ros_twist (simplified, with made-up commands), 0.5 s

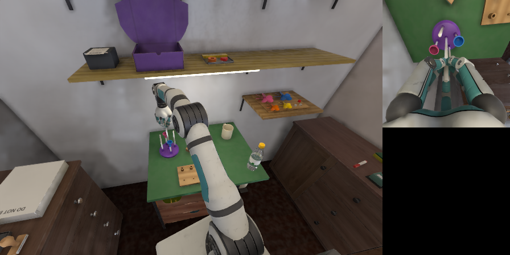R 754 3 1059, 0 0 -100, -31 95 0, 4, tips 0 -9 147, 9 -3 147, 6 8 148, -7 9 147, -10 -3 147. Base. Camera 21 152 1669, 69 -31 -66, -42 -91 0

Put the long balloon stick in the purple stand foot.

twist: {linear: {x: 0.005, y: 0.011, z: -0.023}, angular: {x: 0.00, y: 0.00, z: 0.00}}
gripper: {position: 0.000}
thumb: {thumb_x: 0.000, thumb_y: 0.000, thumb_z: 0.000}
index: {index_x: 0.000, index_y: 0.000, index_z: 0.000}
middle: {middle_x: 0.000, middle_y: 0.000, middle_z: 0.000}
ring: {ring_x: 0.000, ring_y: 0.000, ring_z: 0.000}
little: {little_x: 0.000, little_y: 0.000, little_z: 0.000}
cmd_vel: {linear: {x: 0.000, y: 0.000}, angular: {z: 0.000}}
